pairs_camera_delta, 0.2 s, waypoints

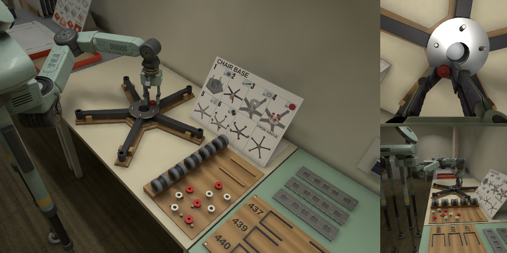R -170 -119 1258, -6 75 66, -99 -11 5, 34. Base. Camera 828, 6 -75 -66

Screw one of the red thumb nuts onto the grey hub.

position x=+0 y=-1 z=-1 rotation rx=+1.6 ry=-22.2 rz=-19.4 | base forward=+0 left=+0 turn_left=+0.0
